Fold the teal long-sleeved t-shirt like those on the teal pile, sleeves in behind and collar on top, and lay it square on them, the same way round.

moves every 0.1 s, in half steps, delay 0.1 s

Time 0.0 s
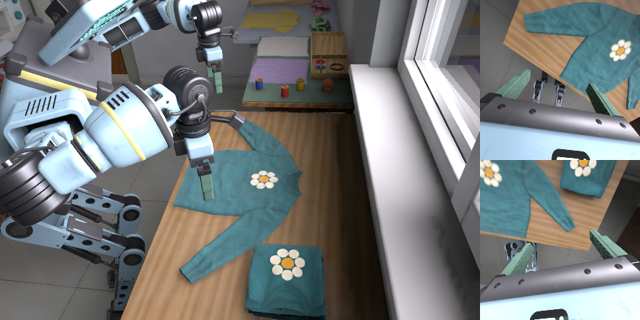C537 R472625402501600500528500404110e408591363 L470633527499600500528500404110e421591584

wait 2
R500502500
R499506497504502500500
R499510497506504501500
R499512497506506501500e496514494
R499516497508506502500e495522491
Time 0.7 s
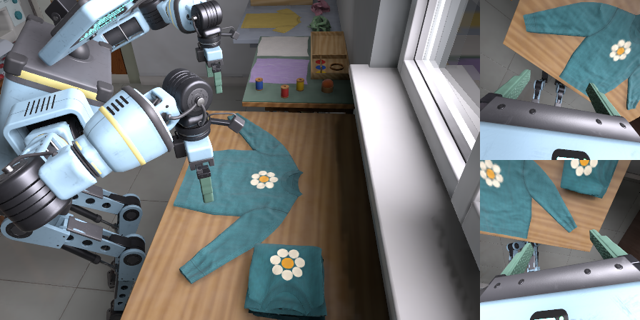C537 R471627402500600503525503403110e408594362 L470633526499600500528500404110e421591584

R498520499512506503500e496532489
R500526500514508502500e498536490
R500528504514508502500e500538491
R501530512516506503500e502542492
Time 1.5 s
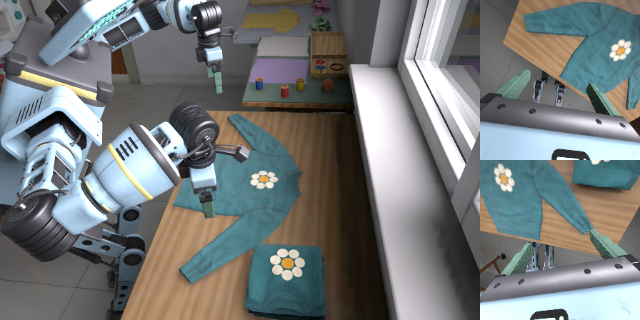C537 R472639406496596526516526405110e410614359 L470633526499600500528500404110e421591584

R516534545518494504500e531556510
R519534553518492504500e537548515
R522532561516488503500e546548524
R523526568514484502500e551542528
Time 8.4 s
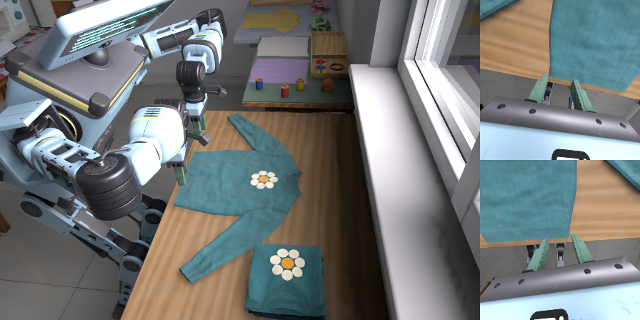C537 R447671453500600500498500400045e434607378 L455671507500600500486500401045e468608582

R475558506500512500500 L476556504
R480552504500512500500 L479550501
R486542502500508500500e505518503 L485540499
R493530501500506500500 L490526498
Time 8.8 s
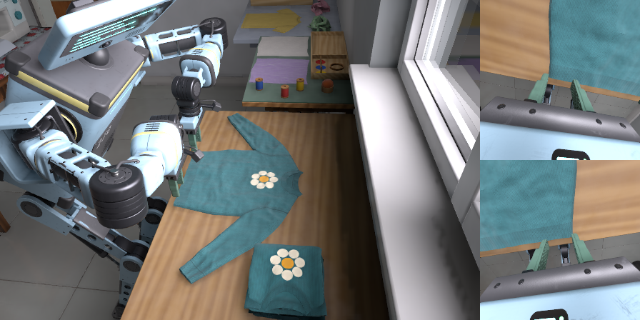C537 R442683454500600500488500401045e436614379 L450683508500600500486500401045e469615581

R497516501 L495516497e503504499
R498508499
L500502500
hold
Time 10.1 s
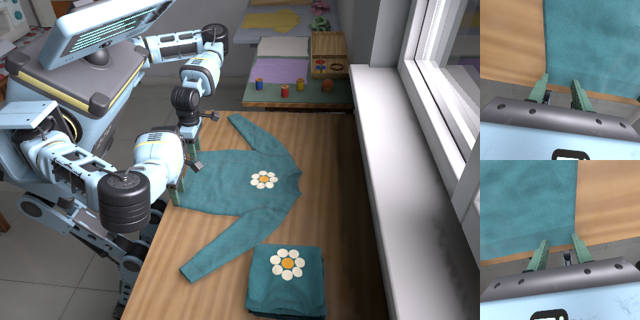C537 R441690454500600500485500401045e437617380 L449690507500600500485500401045e469618579

R500506500 L500506500
R500506500 L500506500
R502504501 L500506500
R502504501 L500506500
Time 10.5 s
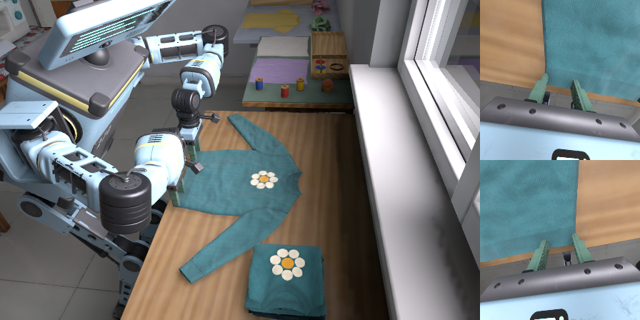C537 R442691455500600500485500401045e437618380 L449691507500600500485500401045e469619579

R500506500 L500504500
R500506500 L500504500
R500506500 L500506500
L500506500
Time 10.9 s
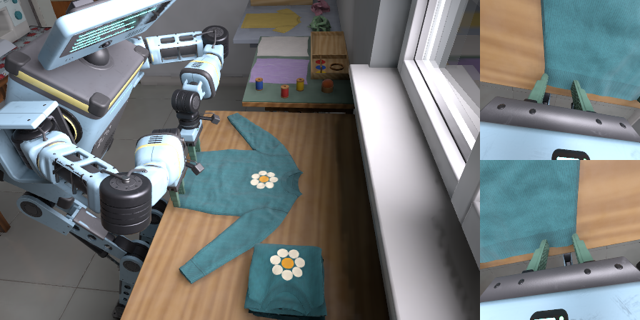C537 R442691455500600500486500401045e437618380 L449692507500600499485500401045e469620579

R500504500500500500500 L500506500
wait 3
R500506500
hold
hold
R499504502500500500492 L501504498500500500492
R500504504 L500506496
R501506507500500500492 L499506493
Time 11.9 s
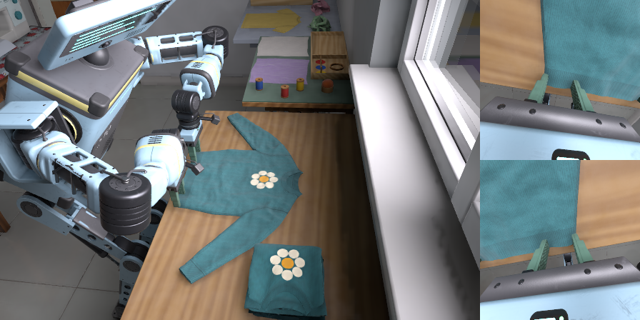C537 R442691455500600501486501401038e437619380 L449692507500600499485499401037e470620579

R501504507499500502492 L499504493502500501492
R501504507 L500504491
R501506507500500500492 L500506491500500500492
R501506507 L498506490
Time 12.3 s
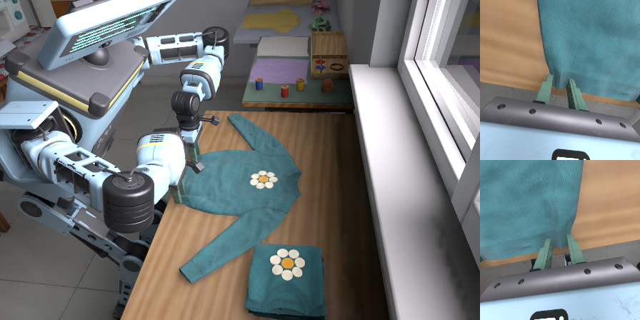C537 R442691457500600501486500401023e438619382 L449692505500600500485500401023e470620577

R501504507498500499492 L499504493500498500492
R501506507 L498506495
R501506503499500502495 L499506497500500500495
hold
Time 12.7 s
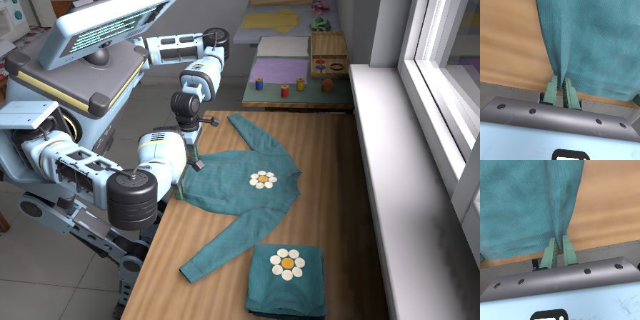C537 R442691458501600500486500401007e439619383 L448692504500600499486499401007e470621576

R501504498500500500497 L500506500502500501497
hold
R499506497
L501504503
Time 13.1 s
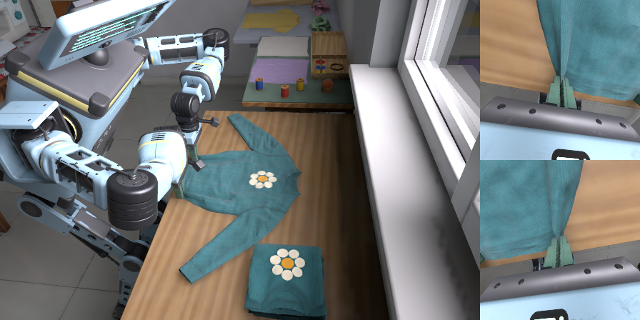C537 R442691458500600500486501401004e439619383 L448692503500600500486500401004e470621575

R501506498499500502497 L501506503500500500497
hold
hold
R501502498 L502502501
R503496499501500498500 L502496501500500500500
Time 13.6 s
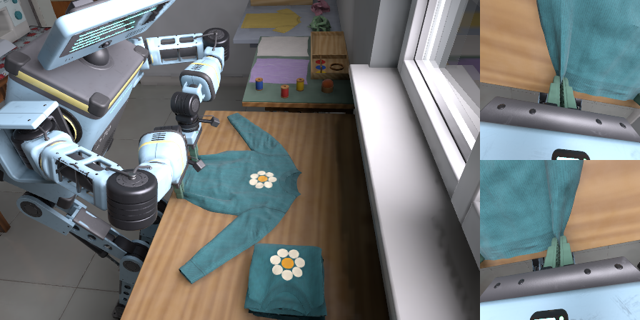C537 R442691458500600500486500401004e439619383 L448692503500600499485499401004e470621576

R505488498503500499500 L504486500498500499500
R507476499504500500500 L507476499496500500500
R510466498504500500500 L510466498495500502500
R512460499505500498500 L512460497495500502500
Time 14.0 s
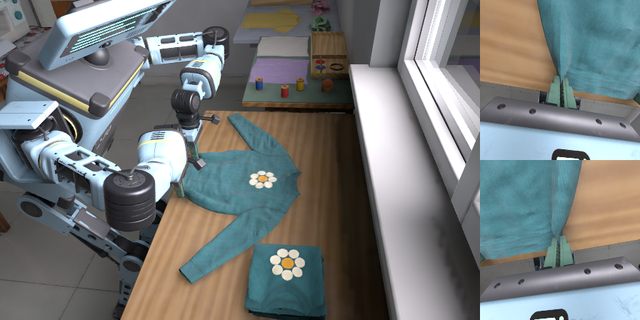C537 R443687458500600503486503401004e437617381 L450688503500600497486497401004e470618578

R513456500507500499500 L512456497493500501500
R512456499507500499500 L512454497493500501500
R512456497507500499500 L512454497493500501500
R512454497507500499500e484474486 L512454499495500502500
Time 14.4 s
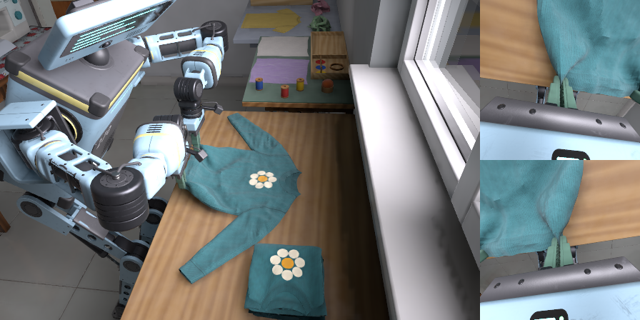C537 R446678458502600508486508401004e434613377 L453678503499600492486492401004e468614582

R512454499507500499500e485472489 L509456500495498502500
R512456499507500499500 L509454500493498501500
R510456498510500498500 L512454499491500500500
R509454500514500498500 L510456498488500501500
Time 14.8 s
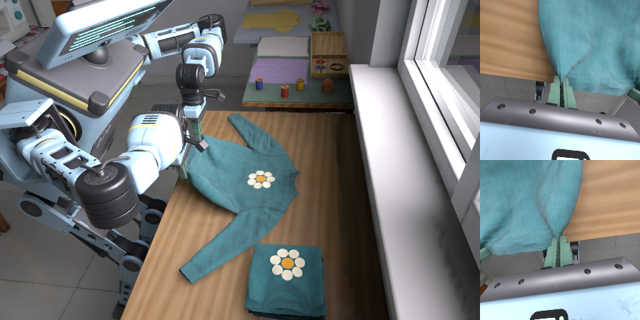C537 R449668457502599514486514402004e430608374 L455668502498599486486486402004e467609586

R509454500514500498500 L510454498486500502500
R510454498514500498500 L509452500485500504500
R510454498514500498500 L509452500485500504500
R510454498516500499500 L509454500484500501500
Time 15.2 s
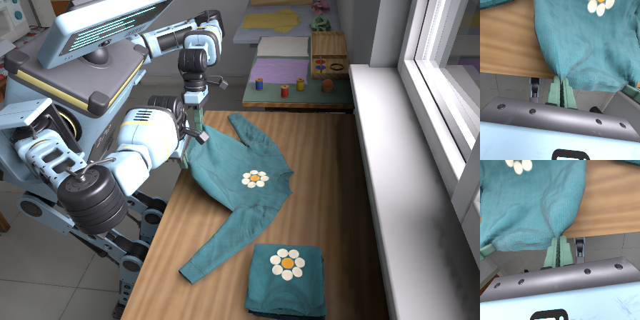C537 R451657457504597525486525404004e425606369 L457658502496597476487476404004e464608592

R510452498516500499500 L509454500484500501500
R510454498514500498500 L509452500486500502500
R509454500514500498500 L510452498486500502500e485484522
R507454499514500498500e479488488 L510452498486500502500
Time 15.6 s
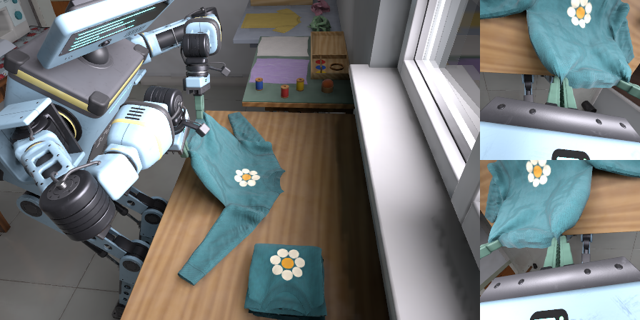C537 R453647457505593535487536408004e421605366 L459647502495594465487465407004e461606598

R507452499514500498500 L507452499486500502500
R507450499516500499500 L504452500483500503500
R504452500516500499500 L504452497483500503500
R504454502515500496500 L504452497486500502500
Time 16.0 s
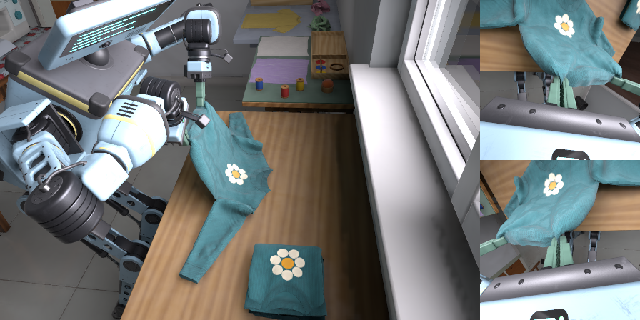C537 R454636456506589546487546412004e417604363 L461636502494589454488454412004e458605602

R504452502515500496500 L504452497486500502500e490490513
R502452501514500498500 L501452498486500502500
R499450502514500498500 L498450499486500502500
R499450502514500498500 L498450499486500502500
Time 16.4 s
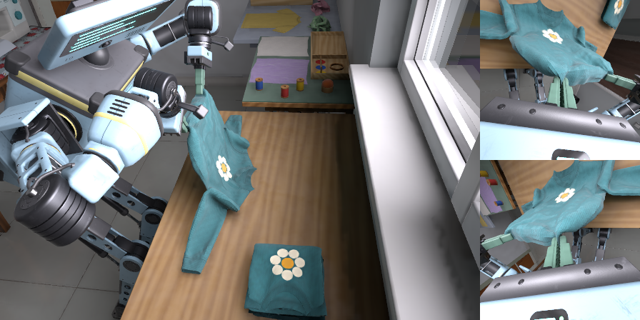C537 R454625457508583555488556418004e414603362 L461626501493583445489444418004e456603604

R499450502514500498500 L496448498486502502500
R496448503514500498500 L496448500486502502500
R495450502514500498500e488490497 L496450500486500502500
R493452501514500498500e486490496 L493450501486500502500e489488510
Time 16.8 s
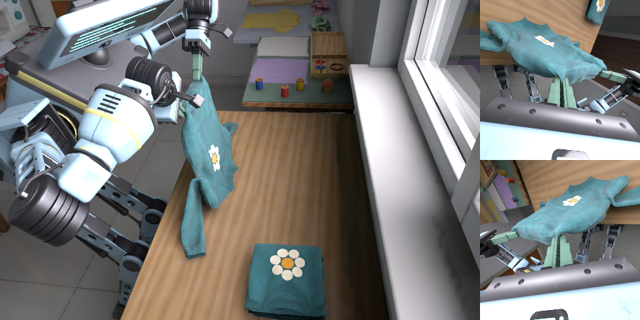C537 R454614457510576564489565424004e412602361 L460614501491577436489436424004e455602606

R494452499514500498500e487496494 L493452501486500502500
R492456498514500498500e490496498 L493456501486500502500
R488460501512500499500 L489460504488500503500
R483462503512500499500 L482462505489500504500
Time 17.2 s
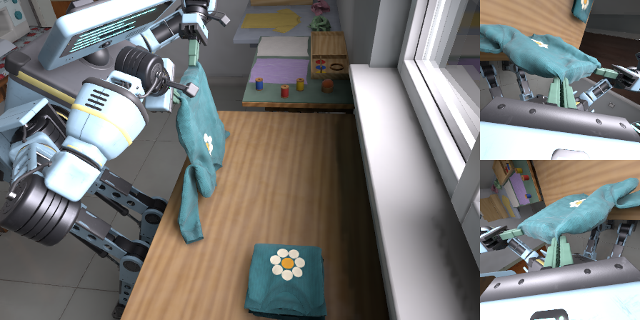C537 R452604457511569571490572431004e409601360 L459604502490569429490428431004e453601608

R473466505512500499500 L474466503490500502500
R467470504509500500500 L467470504491500500500
R467476504507500499500 L467474504493500501500
R473482505505500498500 L471480504493500501500
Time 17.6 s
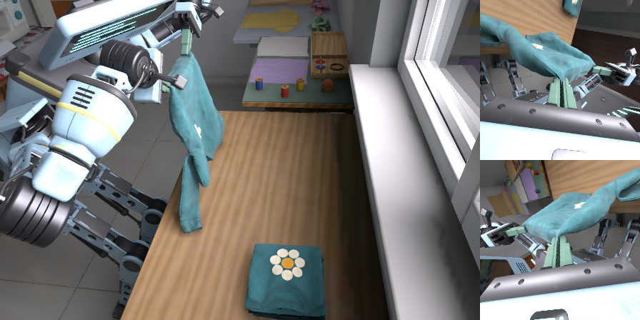C537 R446597458511564576491577437004e406600358 L453597502490564424491423436004e451600610

R480488504504498500500 L479488501
R488492501 L488494501
R496498500 L496498500
hold
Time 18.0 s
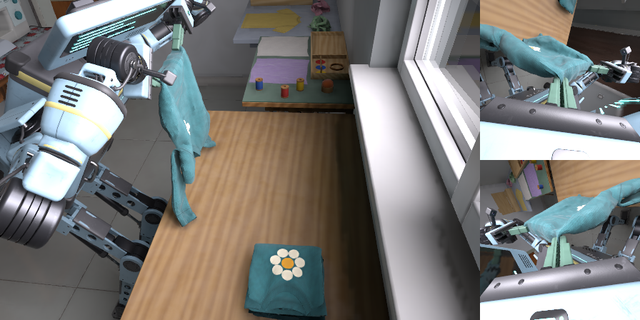C537 R442594458511562578492578439004e405600358 L449594503489562422491422438004e450599611

hold
hold
L500500500
hold
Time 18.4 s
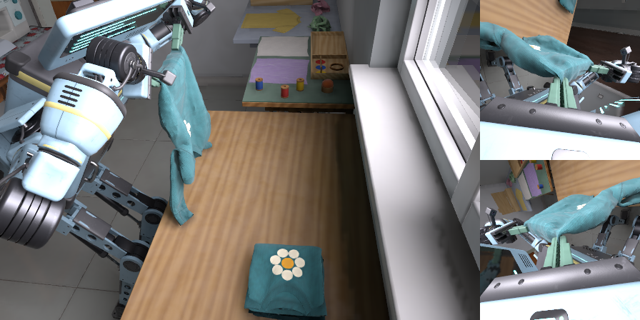C537 R442594458511562578491578439004e405600358 L449594503489562423491422438004e450599611

hold
hold
hold
hold
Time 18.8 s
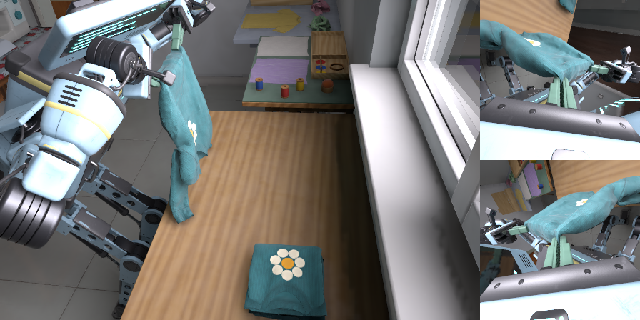C537 R442594458511562578491578439004e405600358 L449594503489562423491422438004e450599611

hold
hold
hold
hold
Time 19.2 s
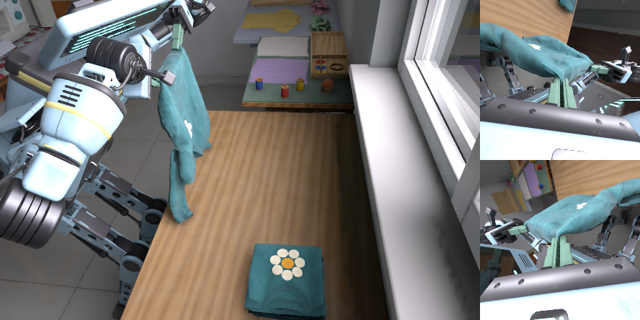C537 R442594458511562578491578439004e405600358 L449594503489562423491422438004e450599611

hold
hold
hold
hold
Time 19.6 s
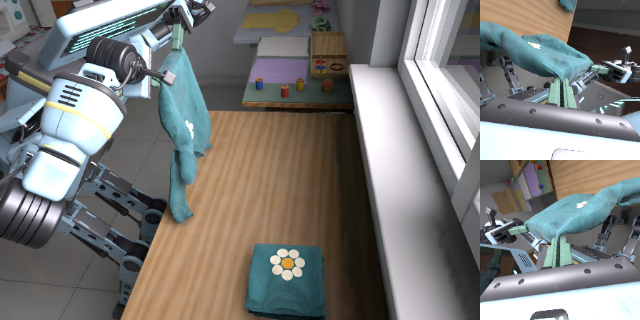C537 R442594458511562578491578439004e405600358 L449594503489562423491422438004e450599611

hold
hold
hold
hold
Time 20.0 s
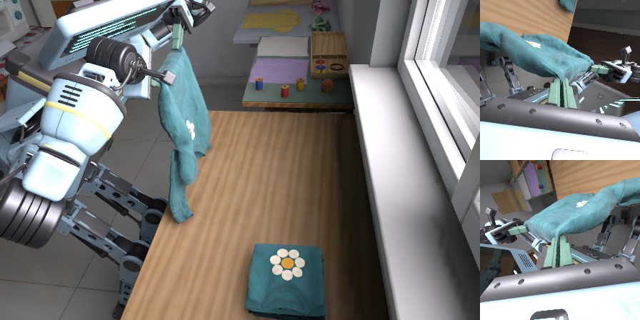C537 R442594458511562578491578439004e405600358 L449594503489562423491422438004e450599611

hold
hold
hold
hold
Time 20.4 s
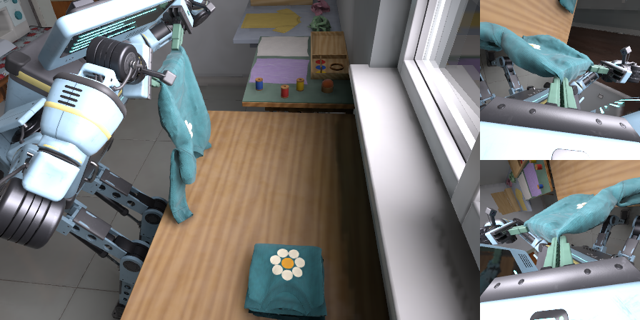C537 R442594458511562578491578439004e405600358 L449594503489562423491422438004e450599611

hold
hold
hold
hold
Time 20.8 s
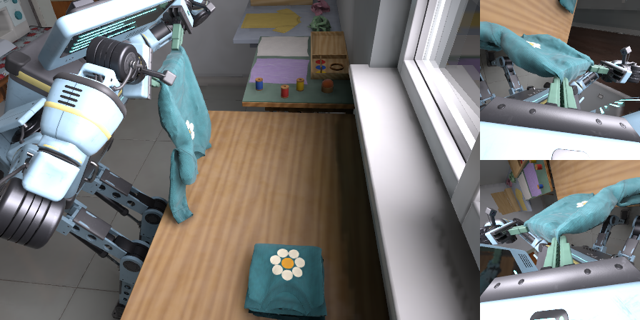C537 R442594458511562578491578439004e405600358 L449594503489562423491422438004e450599611

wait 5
R500504500 L500506500
R500512500498502499500 L500514500
R500524500496502500500 L500524500503500499500
R500534500495500502500 L499532502507500499500
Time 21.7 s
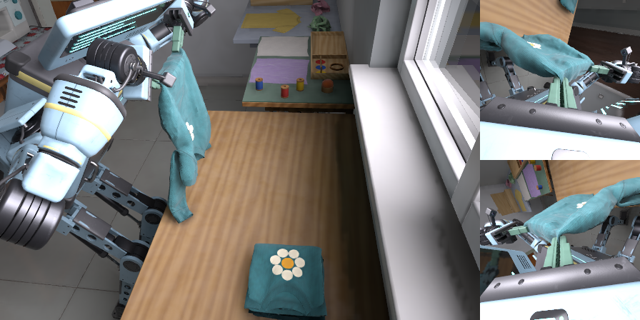C537 R442597458512563576491577437004e404601358 L449597503489563423491422438004e450600612

R500540500493500501500 L499538502507500499500e496502505
R500540500493500501500 L502540501507500499500
R500538500493500501500 L502540501507500499500
R501536498493500501500e496502498 L502538501504500500500
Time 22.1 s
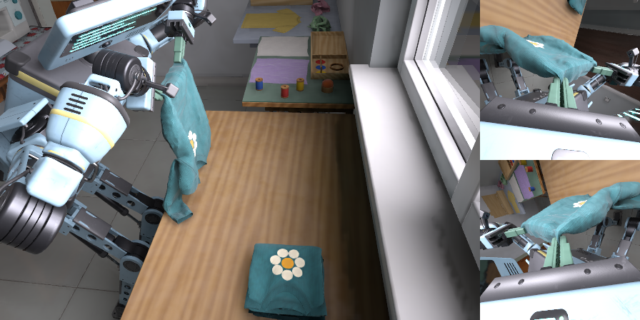C537 R442606458511568573490574433004e404603357 L449606503490568427491426433004e449602612

R503526499 L499528502504500500500
R500516500498500499500 L499516502
R500508500
L500502500
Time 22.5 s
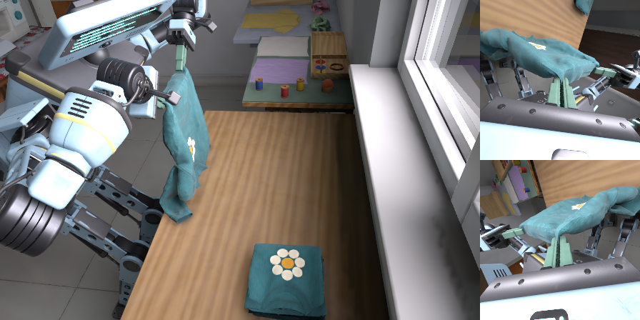C537 R442610458511569571490572432004e404603357 L449610503490569428491428432004e449603613

R500500500
hold
hold
hold
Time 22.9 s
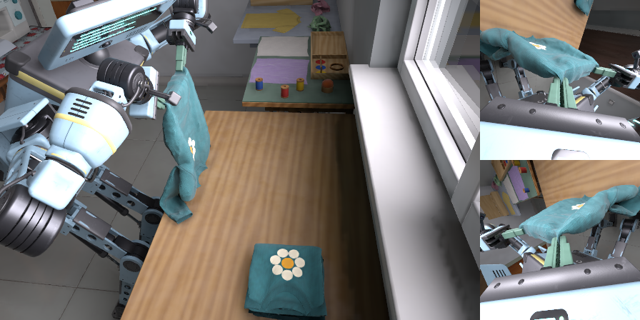C537 R442610458511569571490572432004e404603357 L449610503490569428491428432004e449603613

hold
hold
hold
B501500500
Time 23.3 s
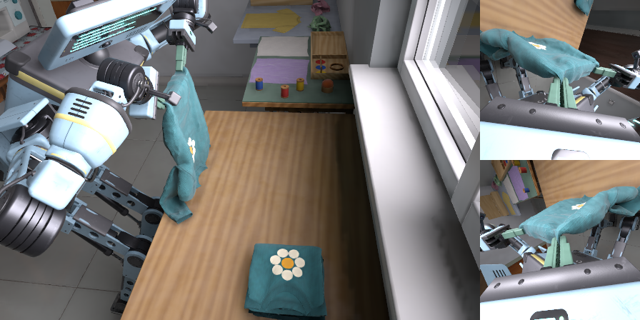C537 R442610458511569571490572432004e404603357 L449610503490569428491428432004e449603613

B510499500
B525498500
B538498500
B542498500
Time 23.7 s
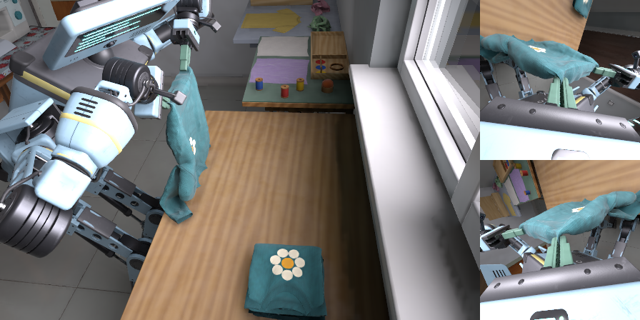C537 R451610456511569571490572432004e413603355 L457610501490569428490428432004e459603611

B536498500
B521498500
hold
hold
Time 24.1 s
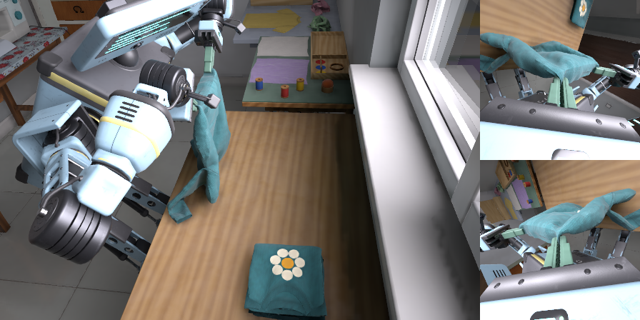C537 R463610454510569572490572432004e424603353 L469611499489569428491428432004e469603608

hold
hold
hold
hold
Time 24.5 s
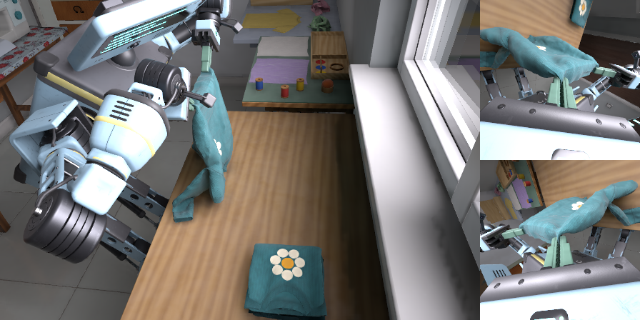C537 R462610454511569571490572432004e423603353 L468610499490569428491428432004e469603609

hold
hold
hold
hold
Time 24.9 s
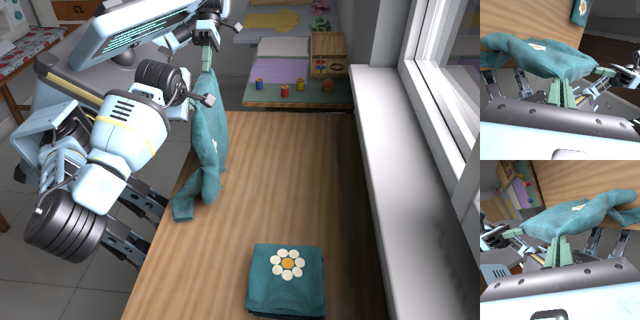C537 R462610454511569571490572432004e423603353 L468610499490569428491428432004e469603609

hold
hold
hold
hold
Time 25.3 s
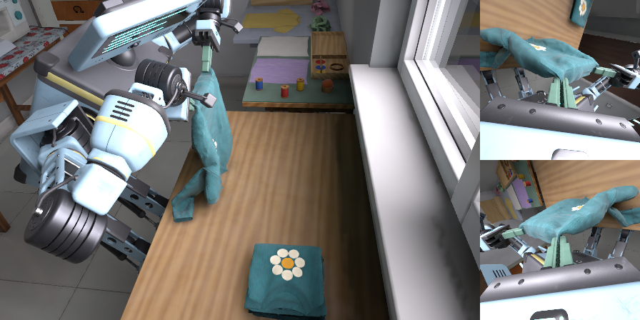C537 R462610454511569571490572432004e423603353 L468610499490569428491428432004e469603609

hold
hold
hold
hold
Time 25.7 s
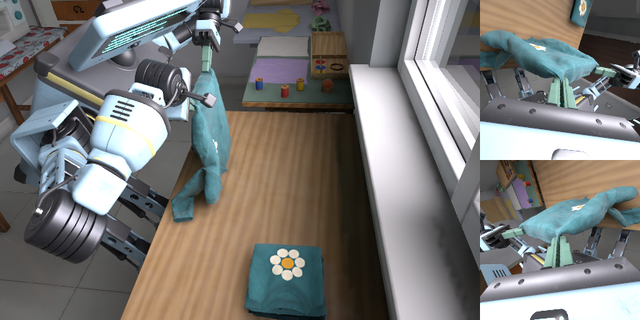C537 R462610454511569571490572432004e423603353 L468610499490569428491428432004e469603609

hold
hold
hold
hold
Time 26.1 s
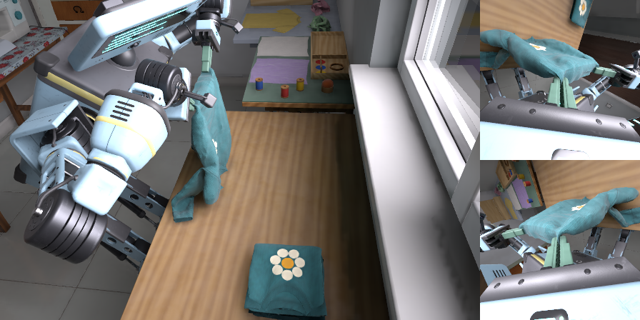C537 R462610454511569571490572432004e423603353 L468610499490569428491428432004e469603609

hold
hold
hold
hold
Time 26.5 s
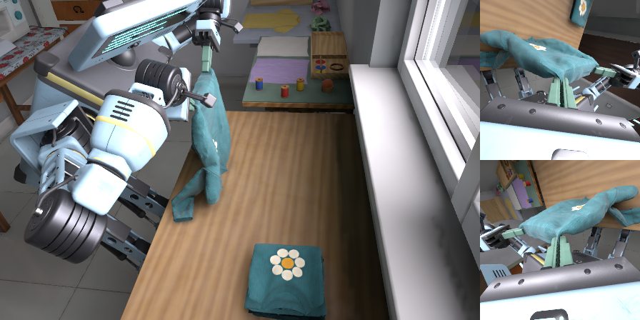C537 R462610454511569571490572432004e423603353 L468610499490569428491428432004e469603609

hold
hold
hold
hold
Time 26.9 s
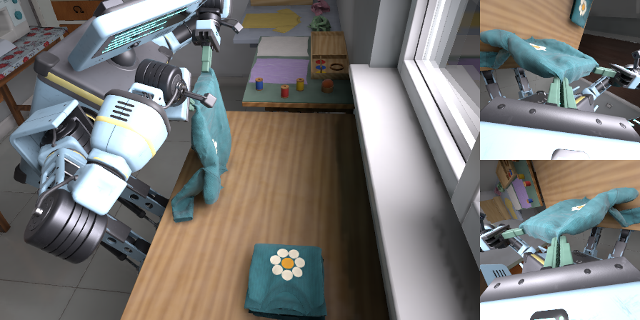C537 R462610454511569571490572432004e423603353 L468610499490569428491428432004e469603609

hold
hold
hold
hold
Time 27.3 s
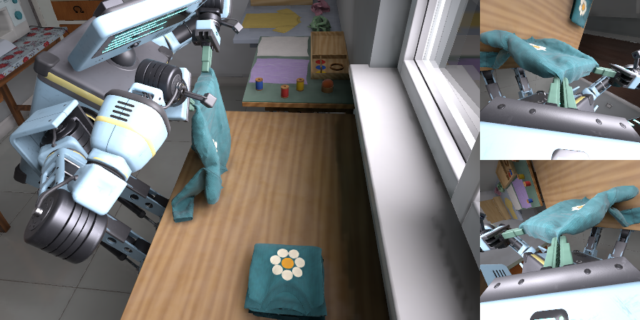C537 R462610454511569571490572432004e423603353 L468610499490569428491428432004e469603609

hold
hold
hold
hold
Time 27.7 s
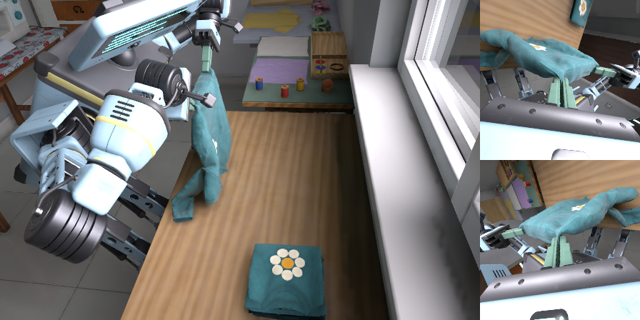C537 R462610454511569571490572432004e423603353 L468610499490569428491428432004e469603609

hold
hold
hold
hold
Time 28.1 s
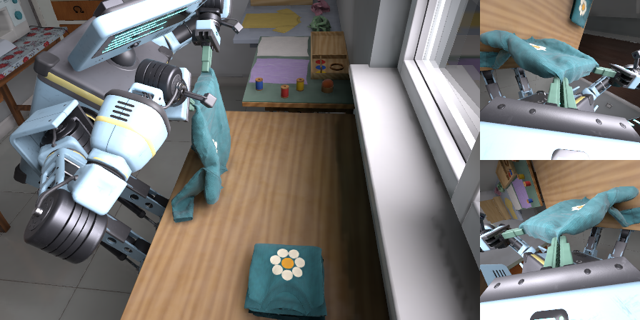C537 R462610454511569571490572432004e423603353 L468610499490569428491428432004e469603609

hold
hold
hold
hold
